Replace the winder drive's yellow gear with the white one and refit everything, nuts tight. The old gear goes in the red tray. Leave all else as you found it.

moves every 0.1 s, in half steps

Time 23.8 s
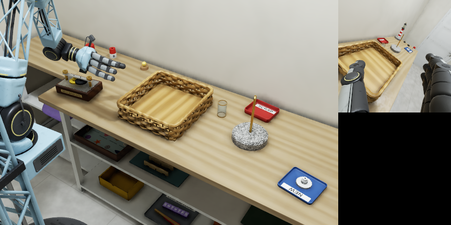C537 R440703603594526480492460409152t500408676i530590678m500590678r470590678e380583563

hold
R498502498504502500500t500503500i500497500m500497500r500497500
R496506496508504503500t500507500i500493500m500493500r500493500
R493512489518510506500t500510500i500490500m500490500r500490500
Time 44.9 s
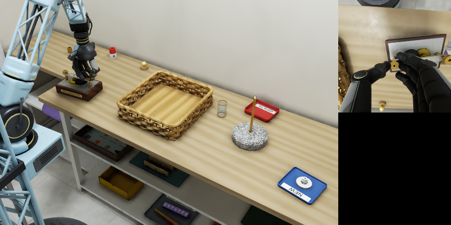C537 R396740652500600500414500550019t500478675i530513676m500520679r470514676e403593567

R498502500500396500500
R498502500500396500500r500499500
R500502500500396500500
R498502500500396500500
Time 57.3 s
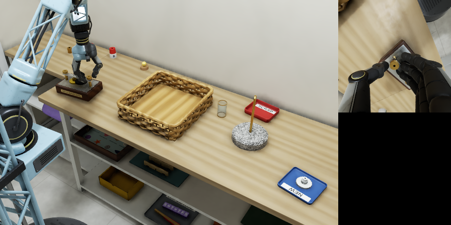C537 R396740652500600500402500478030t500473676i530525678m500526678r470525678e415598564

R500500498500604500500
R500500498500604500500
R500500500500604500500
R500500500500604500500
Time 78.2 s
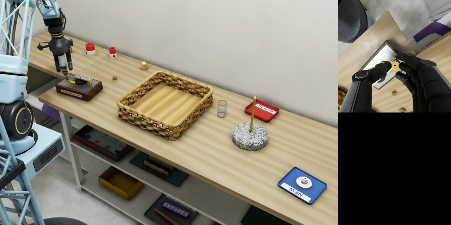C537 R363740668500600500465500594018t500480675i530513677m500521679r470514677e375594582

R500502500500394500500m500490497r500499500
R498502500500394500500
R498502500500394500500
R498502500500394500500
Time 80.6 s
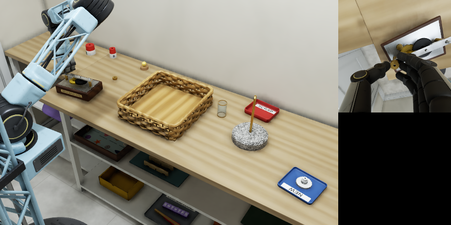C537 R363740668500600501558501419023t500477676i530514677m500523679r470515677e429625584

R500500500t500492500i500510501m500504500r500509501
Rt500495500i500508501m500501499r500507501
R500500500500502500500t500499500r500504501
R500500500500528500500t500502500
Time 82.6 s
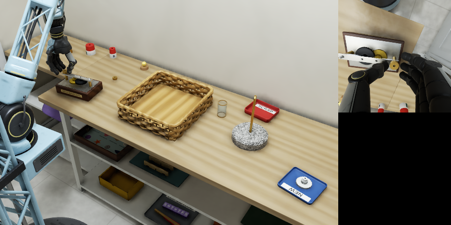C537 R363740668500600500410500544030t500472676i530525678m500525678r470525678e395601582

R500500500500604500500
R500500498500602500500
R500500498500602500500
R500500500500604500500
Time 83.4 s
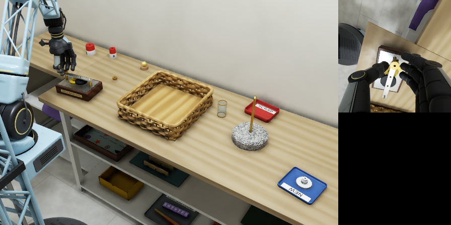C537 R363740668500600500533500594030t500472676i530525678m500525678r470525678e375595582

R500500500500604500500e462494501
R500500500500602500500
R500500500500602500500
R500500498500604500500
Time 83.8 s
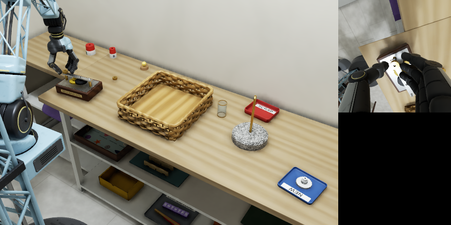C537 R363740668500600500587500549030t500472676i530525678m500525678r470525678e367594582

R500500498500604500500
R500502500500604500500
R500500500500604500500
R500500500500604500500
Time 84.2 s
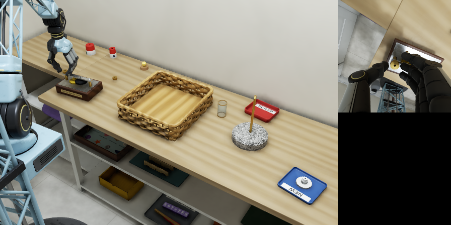C537 R363740668499600500599501487030t500472676i530525678m500525678r470525678e358593583

R500500500500602500500
R500502500500602500500
R500502500500604500500e460504502
R500500498498604500500
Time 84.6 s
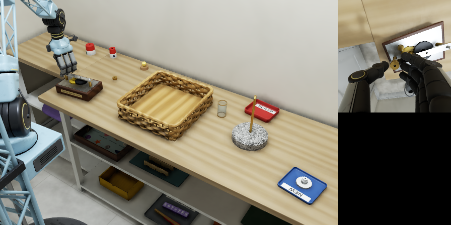C537 R363740668499600501558501419030t500472676i530525678m500525678r470525678e349594583

R500500498498596500500t500502500i500498500m500498500r500497500
R500500500500578500500t500504500i500496500m500496500r500495500
R500500500500554498500t500504500
R502500500500528500500t500504500i500496500m500496500r500495500
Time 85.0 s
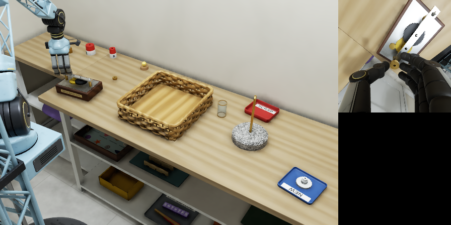C537 R363740668499600500510500400025t500474676i530523678m500523678r470522678e342595583

Rt500504500i500496500m500496500r500495500
R502500500500500500500t500499500i500496500m500496500
Rt500501500i500501500m500499500r500500499
R500500498500496500500t500504498i500500499m500498499r500500499
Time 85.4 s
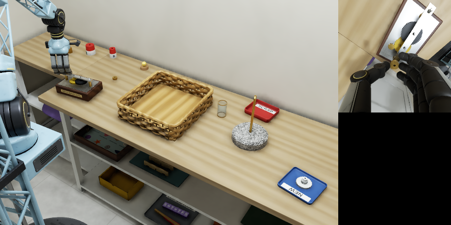C537 R363740668500600500502500400022t500476676i530519678m500521678r470517678e342595583

R500502500500468500500t500508497i500499499m500497499r500498499
R500502500500430500500t500509497i500497499
R500500500500402500500m500496499
R502500498500396500500r500498500
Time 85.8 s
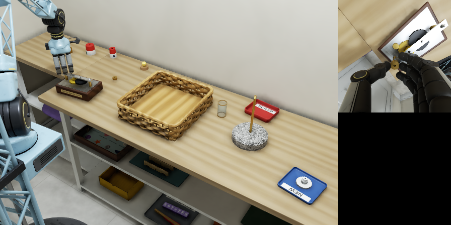C537 R363740668500600500541500409020t500478675i530517677m500521678r470516677e346594583

R502500498500396500500m500494498
R502500498500396500500i500499500
R502500498500396500500e551496496
R500500498500396500500
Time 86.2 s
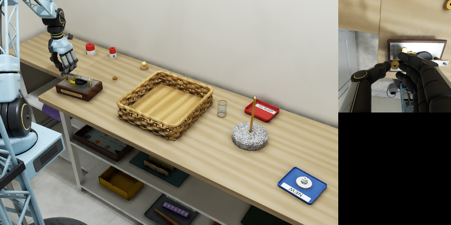C537 R363740668500600500587500451019t500478675i530517677m500521678r470515677e355593583

R500500500500396500500
R500500500500396500500
R502500500500398502500
R502500500500398502500m500493498
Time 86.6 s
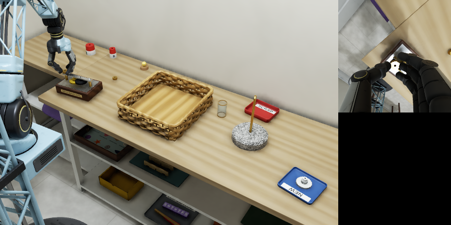C537 R363740668500600500595500530019t500479675i530516677m500522678r470514677e364593582

R500500500500396502500
R500500500502396500500r500499500
R500502500502396500500
R500500500500396500500
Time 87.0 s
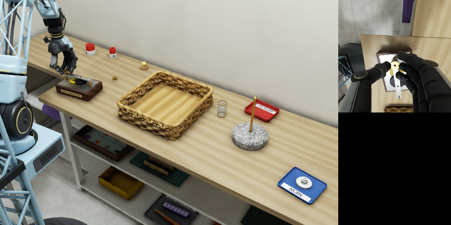C537 R363740668500600501551499586019t500479675i530516677m500522678r470514677e372594582

R500502502500396500500i500499500e552512503
R500500502500398500500
R500500502500398500500
R498502502500396500500
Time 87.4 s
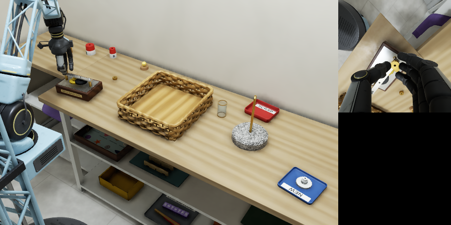C537 R363740668500600500482500598019t500479675i530515677m500521678r470514677e382596582

R500502500500396500500m500493498
R500500500500396500500
R498502500500396500500
R498502500500396500500e556522503
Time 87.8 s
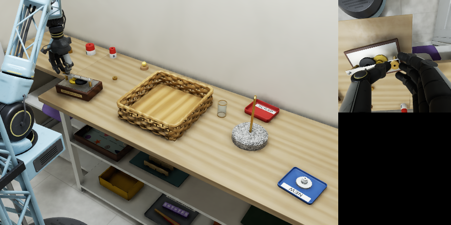C537 R363740668500600500421500561019t500478675i530515677m500521678r470514677e391599582

R498500500500396500500
R498502500500398500500
R498502500500398500500
R498502500500396500500
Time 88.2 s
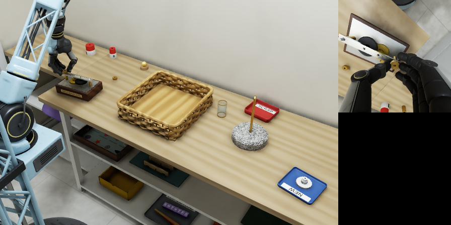C537 R363740668500600500400500503019t500478675i530515677m500521678r470514677e402604582

R498502500500396500500t500507498
R498502498500398500500
R498502498500400500500e552536503
R498502498500402500500m500493498
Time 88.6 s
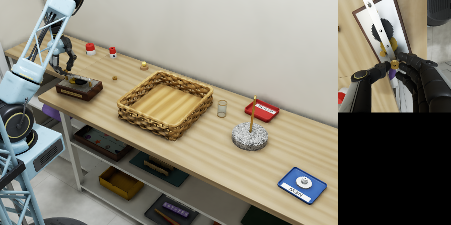C537 R363740668500600501429500430019t500478675i530515677m500521678r470514677e411609583

R500502498500402500500
R500502498500402500500
R500502500500400500500
R500502498500402500500e544544506
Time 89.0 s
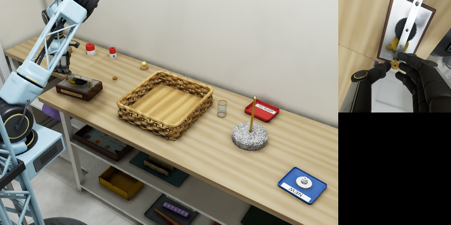C537 R363740668500600501490500401019t500479675i530515677m500521678r470514677e420617583

R500502498500404500500
R500502498500408500500t500505499m500494498
R500502500500428498500t500502499m500498499
R500502500500452498500t500499500m500501500
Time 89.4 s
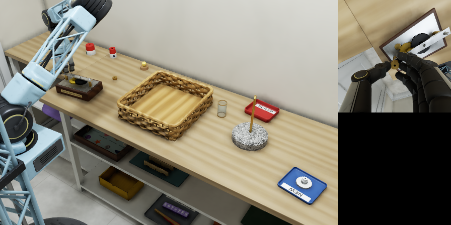C537 R363740668499600500545501411019t500479675i530515677m500521678r470514677e427624584

R500502500500476500500i500501500r500501500
Rt500499500i500502500m500501500r500502500
Rt500499500
Rt500497500i500504500m500503500r500504500
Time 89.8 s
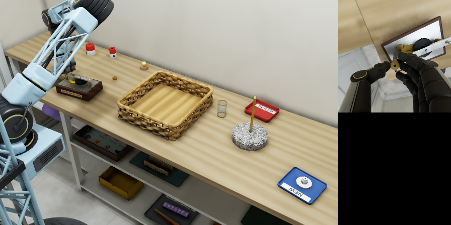C537 R363740668500600500558501419022t500477675i530516677m500523678r470515677e428625584

Rt500495500i500505500m500504500r500505500
Rt500495500i500504500r500504500
Rt500497500i500505501m500501500r500506501
R500500500500514500500t500499500i500504501r500506501
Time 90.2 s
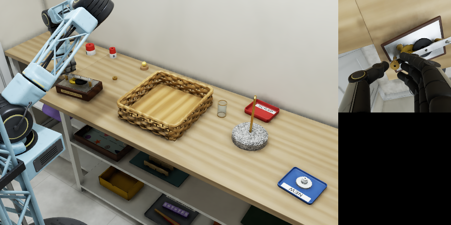C537 R363740668500600500558500419030t500473675i530521677m500527678r470519677e428625584

R500500498500548500500i500504501e486484499
R500500498500580500500
R500500498500594500500r500502500
R500500500500596500500
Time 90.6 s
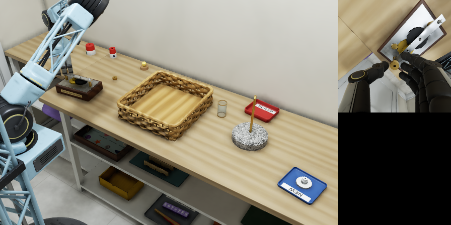C537 R363740668500600501516501401030t500472676i530525678m500526678r470524678e424620584

R500500500498596502500
R500500500498598502500e464468497
R500500500500598500500
R500500500500598500500
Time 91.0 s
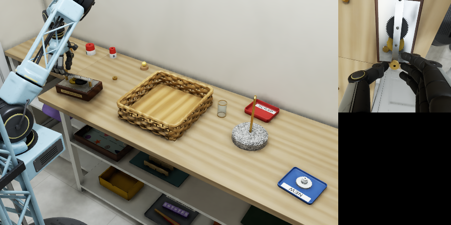C537 R363740668500600500450500413030t500472676i530525678m500526678r470525678e416613583

R498498500500600500500
R502500500500602500500
R500500498498602500500e456472498
R500500498500602500500
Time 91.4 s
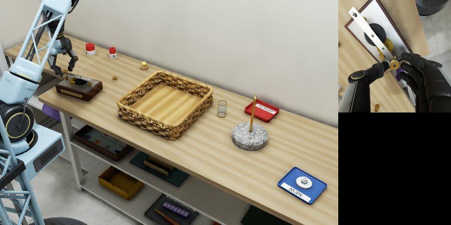C537 R363740668500600501409500458030t500472676i530525678m500526678r470525678e406606583

R500500500500602500500
R498500500500604500500
R498500500500604502500
R502500500500604502500
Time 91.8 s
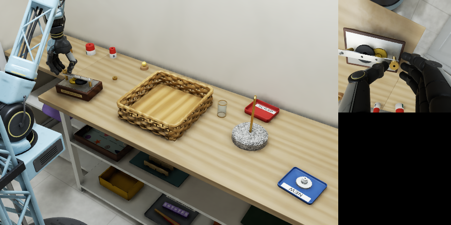C537 R363740668500600500404500529030t500472676i530525678m500526678r470525678e396601582

R502498500500604500500
R500500500498604500500
R498500500498602500500e458486500
R500500498500602500500
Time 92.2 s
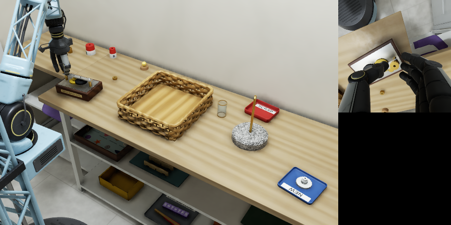C537 R363740668500600500456500590030t500472676i530525678m500526678r470525678e386597582

R500500498500604500500
R500500500500604500500
R500500500500604500500
R500500500500604500500
